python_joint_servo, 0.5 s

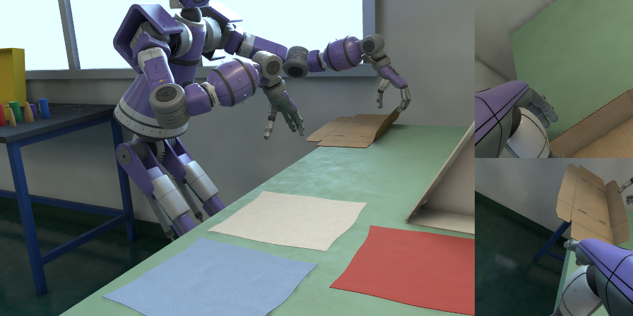R joints 74 40 -48 110 72 -88 -24, 444 -112 877, -6 -23 -97, 18 95 -24, 96, tips 15 -6 124, 25 140 101, 4 151 104, -12 129 110. L joints 84 33 -30 60 41 -80 8, 654 337 883, -21 -1 -98, -98 -5 21, 51, tips 15 -15 124, 21 -81 126, 4 -81 125, -12 -80 121. Torso joints 409. Base. Camera 1123 -1445 1228, -51 82 -27, 86 51 -8
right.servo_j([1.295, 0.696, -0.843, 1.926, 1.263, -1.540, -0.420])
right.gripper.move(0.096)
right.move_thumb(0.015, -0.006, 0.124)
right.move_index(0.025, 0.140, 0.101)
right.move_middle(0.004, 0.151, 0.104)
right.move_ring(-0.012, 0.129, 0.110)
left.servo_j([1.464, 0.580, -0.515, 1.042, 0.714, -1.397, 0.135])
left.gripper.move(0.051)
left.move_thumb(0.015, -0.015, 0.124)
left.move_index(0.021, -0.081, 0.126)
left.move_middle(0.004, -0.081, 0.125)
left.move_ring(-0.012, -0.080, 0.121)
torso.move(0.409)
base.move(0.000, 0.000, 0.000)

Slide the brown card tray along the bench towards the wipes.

right.move_thumb(0.015, -0.007, 0.124)
right.move_index(0.025, 0.140, 0.102)
left.servo_j([1.422, 0.562, -0.519, 1.024, 0.698, -1.340, 0.140])
left.gripper.move(0.036)
left.move_thumb(0.015, -0.022, 0.124)
left.move_index(0.021, -0.071, 0.125)
left.move_middle(0.003, -0.072, 0.125)
left.move_ring(-0.012, -0.071, 0.121)
